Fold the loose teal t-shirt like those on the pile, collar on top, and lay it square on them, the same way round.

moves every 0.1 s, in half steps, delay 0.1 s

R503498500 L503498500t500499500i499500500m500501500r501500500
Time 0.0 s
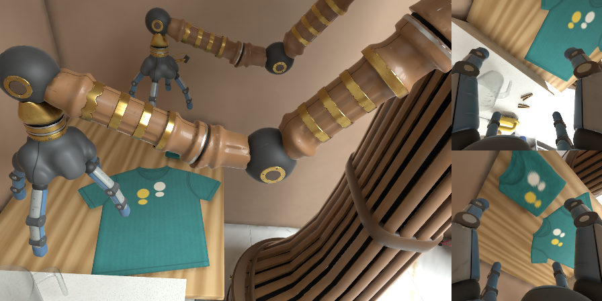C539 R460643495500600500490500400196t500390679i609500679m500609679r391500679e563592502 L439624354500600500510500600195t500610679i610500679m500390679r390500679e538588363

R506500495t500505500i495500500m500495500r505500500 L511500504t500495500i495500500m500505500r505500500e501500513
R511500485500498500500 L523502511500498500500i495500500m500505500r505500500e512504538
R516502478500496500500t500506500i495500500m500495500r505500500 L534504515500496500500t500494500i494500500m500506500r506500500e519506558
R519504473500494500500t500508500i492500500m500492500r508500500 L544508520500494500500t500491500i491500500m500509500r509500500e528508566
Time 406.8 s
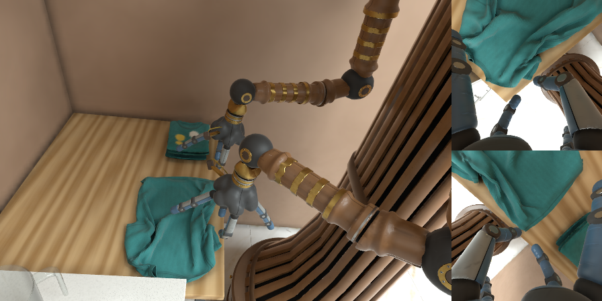C539 R518675454483598493498507600038t500471679i646500657m500528679r354500658e630601488 L523675388483598499497500600045t500532679i646500658m500467679r354500657e610594316

hold
R503504500 L503504500
R503516500e498516504 L503516500e498518501
R501532502e498534504 L501532502e498536501
R502546499e498544501 L501544502e498544501
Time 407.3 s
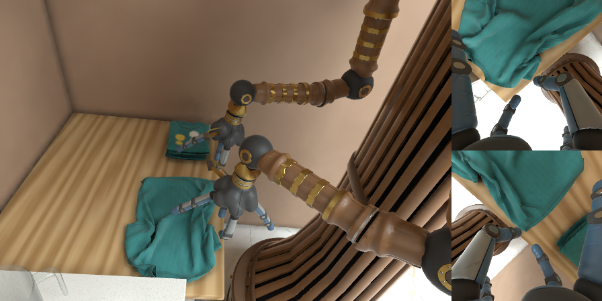C539 R518678454483598493498507600038t500471679i646500657m500528679r354500658e630604488 L523678388483598499497500600045t500532679i646500658m500467679r354500657e610597316

R500548500e500542500 L500548500e500542503
R501546502e500540500 L502548499e500542503
R503536500e500540500 L503538500e500540500
R503522500e500536500 L503520500e500536497
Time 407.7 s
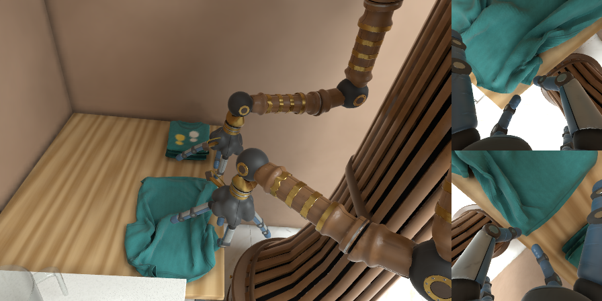C539 R518688454483598493498507600038t500471679i646500657m500528679r354500658e630613488 L523689387483599499497500600045t500532679i646500658m500467679r354500657e610606317

Le499518498
hold
hold
hold
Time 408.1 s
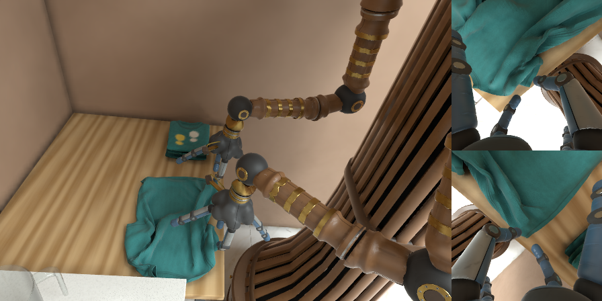C539 R518690454483598493498507600038t500471679i646500657m500528679r354500658e630616488 L523690387483598499497500600045t500532679i646500658m500467679r354500657e610609316

L501500502
R501502502 L501502502m500501500
R503506500 L501508502
R503512500 L501514502
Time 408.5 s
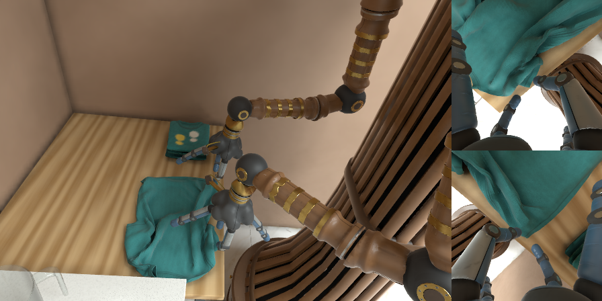C539 R518691454483598493498507600038t500471679i646500657m500528679r354500658e630616488 L523691388483598499497500600045t500532679i646500658m500468679r354500657e610609316

R503518500 L501520502
R500520500498498501500 L501522502
R500520500 L501522502
R503520500 L503522500500498500500
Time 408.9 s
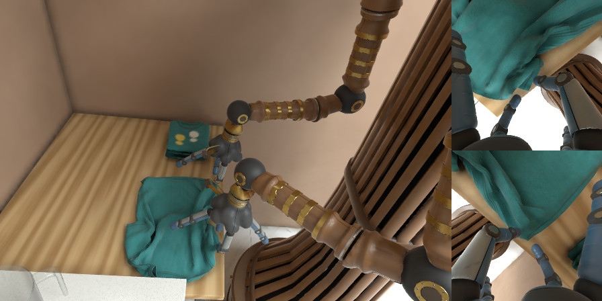C539 R518695454482598492497507600038t500472679i646500657m500528679r354500658e630616488 L523696388483599499497500600045t500532679i646500658m500468679r354500657e610609318

R503520500 L501522502
R503516500 L501520502m500499500e494500500
R501514502500500500500 L503516500
R503510500 L501510502
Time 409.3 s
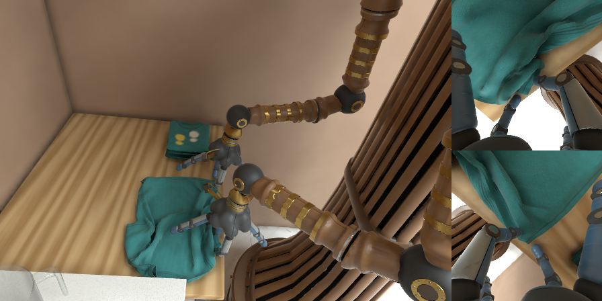C539 R518699454483598492497507600038t500471679i646500657m500528679r354500658e629616488 L523700388483599499496500600045t500532679i646500658m500467679r354500657e609609318

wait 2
Lt500501500
hold
R500500500 L502500499
L502502499t500501500
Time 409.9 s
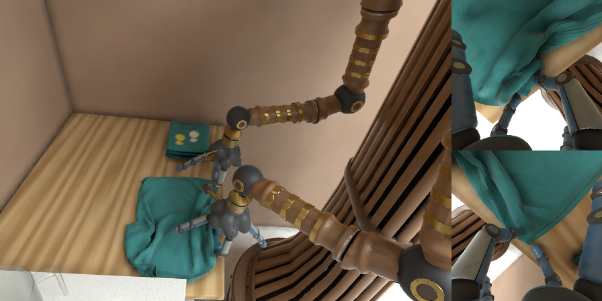C539 R518700454483598492497507600038t500472679i646500657m500528679r354500658e629616488 L523701388483599499496500600045t500533679i646500658m500467679r354500657e609610319

Lm501500500
R501500502 L501504502
R501502502
hold
hold
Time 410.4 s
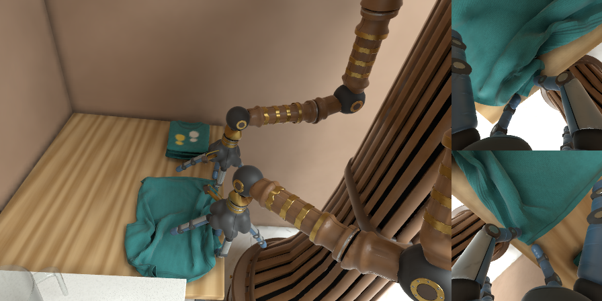C539 R518700454483598492497507600037t500471679i646500657m500528679r354500658e629616488 L523701388483599499496500600045t500533678i646500658m500468678r354500657e609610319

R502500499 Lt500501501
R502502499t500502499i499500501m500497499
Rt500506497i496500504m500491496r503500503 Lt500495498i499500501m500507497r503500503
Rt500510495i492500506m500485493r507500506 Lt500491496i495500504m500515494r507500506
Rt500511495i492500506m500484492r507500506 Lt500488495i491500508m500518492r508500506
R501500502t500507497i492500506r508500506 Li492500507r508500506
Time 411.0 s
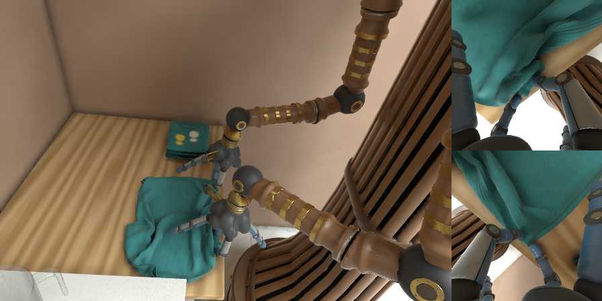C539 R518701454483598492497507600019t500479675i640500662m500518674r358500661e629616488 L523701388483599499496500600029t500526676i642500661m500477675r358500661e609610319

R501502502i492500506m500496499r508500506 L503500500t500495498i492500506m500507497r508500506
Rt500498502i492500505m500503503r508500506 L503502500t500499500i492500506m500500501r508500505
Rt500496503i492500505m500507504r508500505 L500502500t500502502i494500504m500496503r508500505
Rt500496503i492500505m500507504r508500505 L500502500t500505503m500492505r508500505
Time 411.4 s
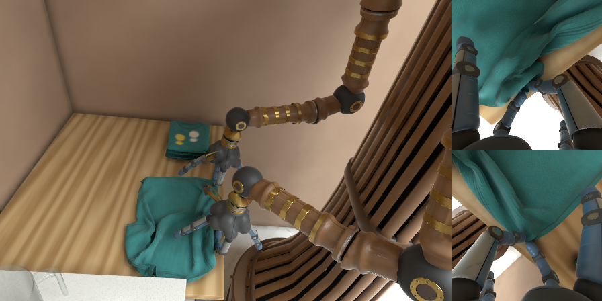C539 R518701454483598492497507600010t500483674i631500669m500512673r367500668e629616487 L523702388483599499496500600015t500520673i630500670m500485671r369500668e609610319

R502500499t500497502i494500504m500506503r504500502 L501504502t500506504i503500498m500491505r506500504
R502502499t500497502i498500501m500504503r502500501 Li507500495m500494504r503500502
Ri504500497m500504502r497500498 Li509500493m500495503r498500499
R501502502t500498501i508500495r494500496 Li508500494m500495503r494500496
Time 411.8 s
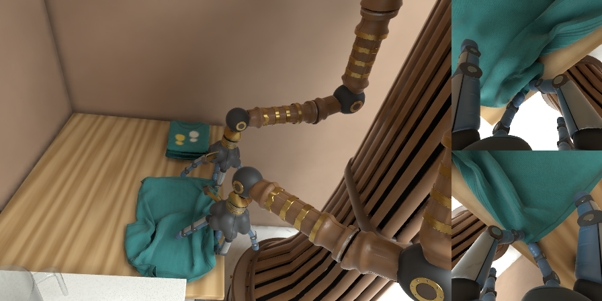C539 R518701454483598492497507600020t500479677i625500672m500518675r373500672e629616487 L523702388483598499496500600020t500520674i630500670m500480675r375500672e609610319

Ri510500494m500504503r491500494 Lt500506504i509500493r492500495
Ri508500495r493500495 L501504502i510500492m500494503r492500495
Rt500498501i509500494m500506503r491500494 Lt500507504i509500493r491500494
Rt500500501i511500491m500503502r489500491 Lt500505503i511500491m499496502r487500490
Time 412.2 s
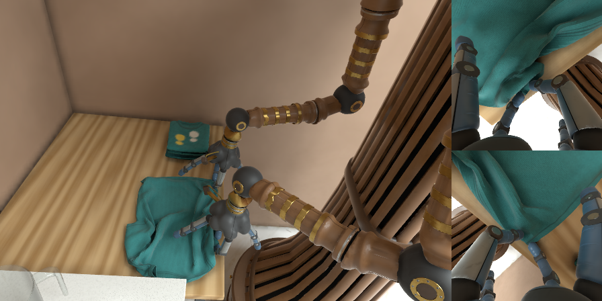C539 R518701454483598492497507600020t500478678i635500666m500517676r365500666e629616487 L523702388483599500496500600021t500520675i635500667m501479675r366500667e609610319

Rt500505498i504500497m500496499r496500497 L502504499t500500501i507500494m499503499r494500495
Rt500510495i495500504m500489495r503500502 L503502500t500496498i499500500m499510495r505500503
Rt500510495i492500506m500488494r506500504 Lt500494497i492500506m500512494r508500506
Rt500508496i492500506m500491495r505500504 Lt500494497i492500506m500510495r508500506
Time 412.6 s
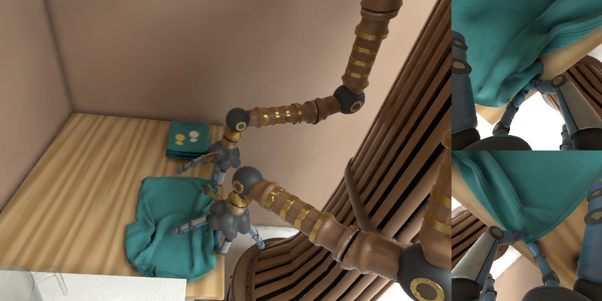C539 R518702454483598492497507600007t500484675i639500663m500511673r364500666e629616487 L523702388483599500496500600014t500518674i641500662m500484673r362500664e609610319

Ri492500506r503500502 L502500499i492500506m500505498r508500505
Ri492500505r501500501 L502500499t500500501i492500505m500500501r508500505
R502500499t500503499i492500505r502500501 L501502502t500504503i492500505m500494504r508500505
Ri493500504m500497499r503500502 Lt500505504i492500505m500493505r508500505
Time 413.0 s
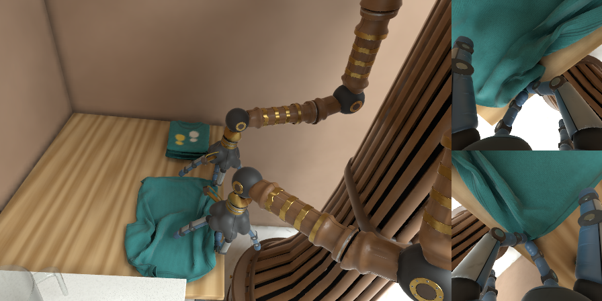C539 R518702454483598492497507600000t500487674i629500671m500507671r369500670e629616487 L523702388483599499496500600004t500514673i630500669m500490671r371500670e609610319

R501502502t500502500i492500504m500498500 Lt500503503i492500505m500496503r508500505
Rt500501500m500499500r504500502 Lt500502503i491500505m500500502r509500504
Rt500500501i494500503m500501502r502500501 Li494500503m500500501r507500503
R500502500t500498502i494500503m500504503r502500501 Lt500504503i497500501m500498502r502500501
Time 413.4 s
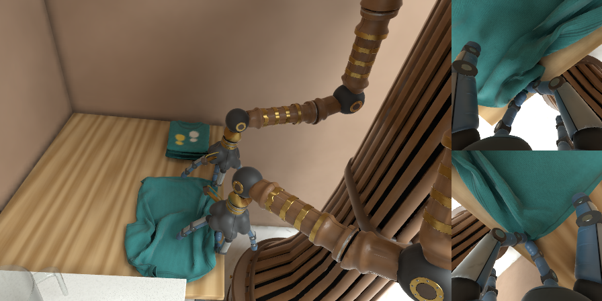C539 R518702454483598492497507600001t500487675i620500675m500508672r374500672e629616487 L523702388483599499496500600007t500513674i621500675m500487674r382500676e609610319

Rt500497502i498500501m500505503r502500501 L500506500i501500499r496500498
Ri504500498m500505503r500500499 Lt500505503i505500497m500497502r493500497
Rt500496502i509500495m500505503r498500498 L501504502t500506504i508500496m500496503r491500495
Rt500499501i510500494m500501501 Lt500503502i510500495m500500501r490500495
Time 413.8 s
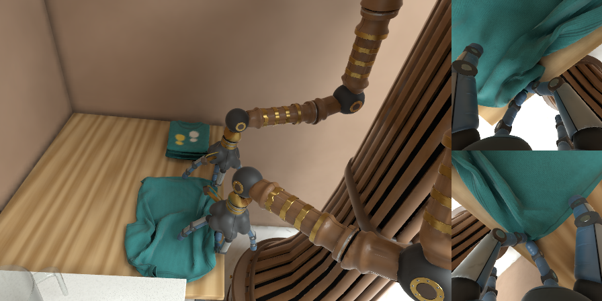C539 R517702454482598492497507600004t500487675i620500675m500510674r375500673e629616487 L523702388483599499496500600007t500513674i622500674m500487674r378500674e609610319

Rt500502500i503500498m500497499r501500500 Lt500498500i504500498m500506497r495500497
Rt500503499i496500502m500496498r506500503 Lt500496498i497500502m500510495r503500502
Ri493500504m500497499r508500504 L502504499t500497499m500508496r507500504
Rt500505497i494500503m500493496 Lt500497499i494500503m500507497r508500504
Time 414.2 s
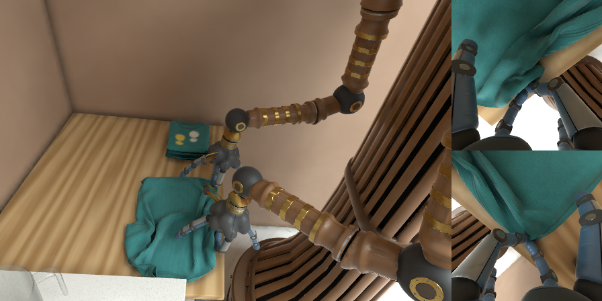C539 R517702454483598492497507600000t500488675i623500673m500508673r377500673e629616487 L523702388483599500496500600001t500511674i626500672m500491673r374500672e609610319

Rt500506497i495500502m500492495r505500503 Lt500496499m500507496r506500503
R503504500i496500502m500492495 Li496500502r506500503
Rr503500501 Lt500495498i495500502m500508495
Rm500491495r502500501 Li495500502r503500501
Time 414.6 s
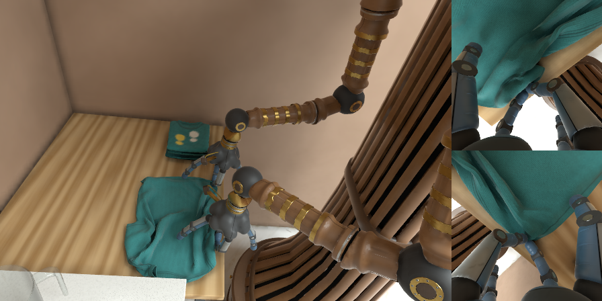C539 R517702454482598492497507600000t500489675i617500676m500508673r382500676e629616487 L523702388483599500496500600000t500511674i621500675m500491673r382500676e609610319

L502502499i496500502r502500501
hold
Ri499500500
Li499500500
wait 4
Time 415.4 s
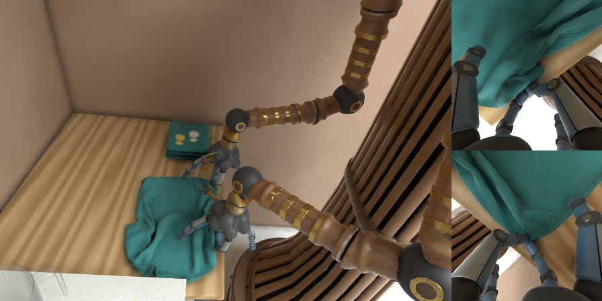C539 R517702454482598492497507600000t500489675i615500677m500508674r384500677e629616487 L523702388483599500496500600000t500511674i615500677m500491673r384500677e609610319

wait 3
R503502500 L503498497
R503498500 L506492498
R503496500 L507484499
R503492500t500505498m500494497r501500500 L507480499t500499500m500503499r501500500
R503490503t500501500i500500501m500499500 L510482499t500502501i499500500m500499501
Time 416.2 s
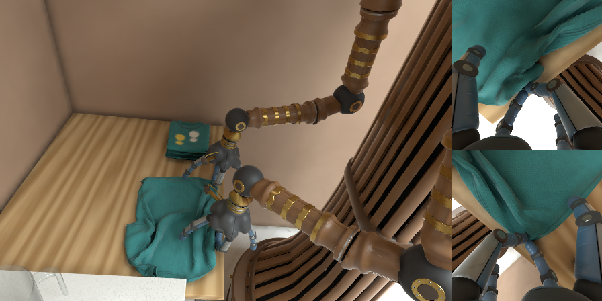C539 R517701454483598492497507600000t500489675i615500677m500508674r384500677e629616487 L523700388483599499496500600000t500511674i615500677m500491673r384500677e610609318

R503490503t500500501m500501500 L511484501i500500501
R503492500t500501500m500499500 L513486499t500501501i501500500r499500500
R503494500m500499500r499500500 L516488500
R503494503i500500499 L520488498
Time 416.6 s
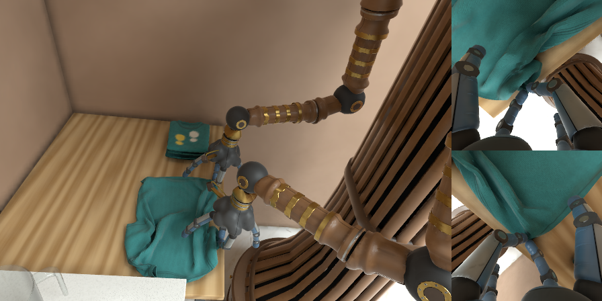C539 R518699454483598492497507600000t500489676i615500678m500508674r385500677e629616487 L526696388483598499496500600002t500513676i616500677m500491674r384500677e611608316

R503492503i501500499 L523488499t500498499m500502499
R503500500 L501500502t500503503i530500480m500494505r470500480
L491504502t500500503m500496505
R500502500 Lm500498504
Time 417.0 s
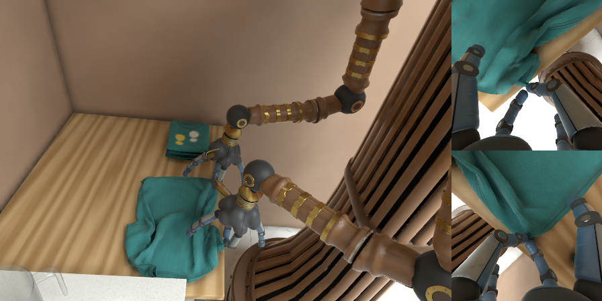C539 R518699454483598492497507600000t500489676i616500677m500508675r384500677e630616488 L527696388483598499496500600006t500514678i631500669m500488677r369500669e612608316

Lt500496501m500503501
Lt500495500m500505500
Lt500498500m500501500
L501498502t500508500m500493500
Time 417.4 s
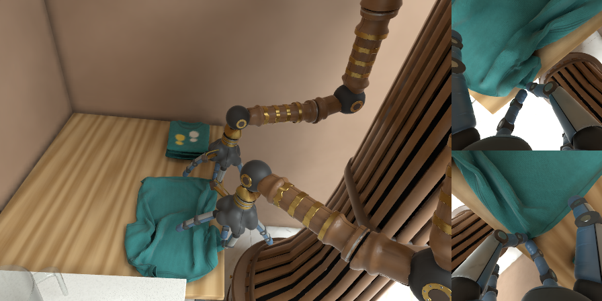C539 R518699454483598492497507600000t500489676i616500677m500508675r384500677e630616488 L527695388483599499496500600000t500509679i645500658m500490679r355500658e612608316

L500498503t500506500m500496500
L498498504m500496500
L497498503t500501500
L497496503t500506500m500494500
